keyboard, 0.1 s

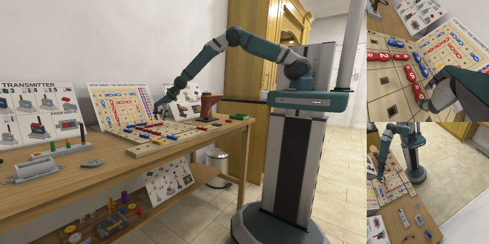R -133 208 1071, -2 100 0, -97 -2 24, 15, tips 15 26 124, 15 69 126, 6 43 71. Base. Camera 250, 0 21 98, 100 -1 0

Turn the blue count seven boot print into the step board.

> d5 r5 s15 i1 q3 x4 thumb -1 2 0 index 0 -1 0
